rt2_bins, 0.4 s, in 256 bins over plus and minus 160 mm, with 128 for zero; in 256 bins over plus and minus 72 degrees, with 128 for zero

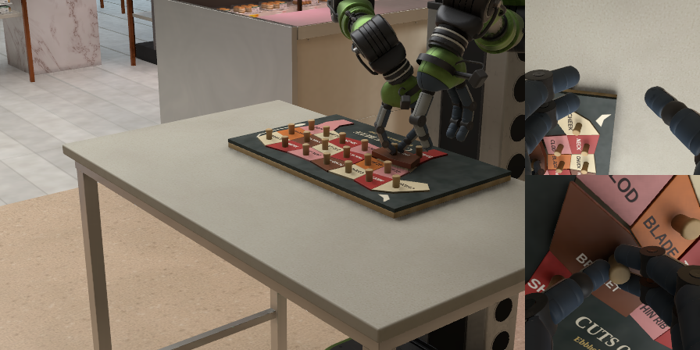R 205 68 910, 6 -5 -100, 82 -57 8, 2, tips 0 -9 145, 12 10 146, -12 10 146. L 384 359 1037, -9 0 -100, 100 0 -9, 50, tips 0 34 146, 12 -33 147, -12 -33 147. Base. Camera 1424 1324 1475, -54 -77 -34, -82 58 -2

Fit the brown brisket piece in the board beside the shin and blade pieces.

0 129 128 120 128 128 128 255 128 128 128 128 128 128 128 128 128 128 128 128 128 128 128 154 128 128 128 128 128 128 128 128 128 128 128 128
